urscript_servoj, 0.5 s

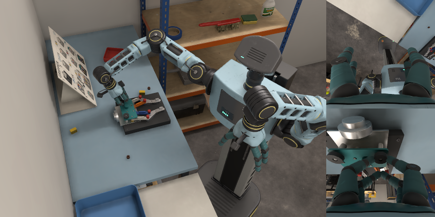R joints 44 101 -62 89 -74 97 -73, 263 -553 96, -37 20 -91, -48 -88 0, 22, tips 19 -19 130, 19 19 130, -19 5 126, -19 -6 125. L joints 162 15 -136 59 -26 115 -60, 412 166 533, 0 0 -100, 0 -100 0, 112, tips 19 66 131, 19 -66 131, -19 -66 131, -19 66 131. Torso joints 714. Base. Camera 996 350 1375, -49 -43 -76, -67 74 2
servoj([0.7662, 1.7607, -1.0736, 1.5463, -1.2968, 1.6903, -1.2775]) # right
rq_move(206) # right
set_thumb([0.019, -0.019, 0.130]) # right
set_index([0.019, 0.019, 0.130]) # right
set_middle([-0.019, 0.005, 0.126]) # right
set_ring([-0.019, -0.006, 0.125]) # right
servoj([2.8233, 0.2651, -2.3655, 1.0356, -0.4530, 2.0092, -1.0514]) # left
rq_move(0) # left
set_thumb([0.019, 0.066, 0.131]) # left
set_index([0.019, -0.066, 0.131]) # left
set_middle([-0.019, -0.066, 0.131]) # left
set_ring([-0.019, 0.066, 0.131]) # left
set_torso([0.714])
set_base([0.000, 0.000, 0.0000])

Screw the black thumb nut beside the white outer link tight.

servoj([0.8238, 1.7789, -1.1485, 1.4998, -1.1875, 1.6542, -1.0835]) # right
rq_move(239) # right
set_thumb([0.019, -0.004, 0.125]) # right
set_index([0.019, -0.005, 0.121]) # right
set_middle([-0.019, -0.003, 0.121]) # right
set_ring([-0.019, 0.003, 0.122]) # right
servoj([2.8238, 0.2651, -2.3653, 1.0372, -0.4526, 2.0084, -1.0504]) # left
set_base([0.000, 0.000, -0.0003])
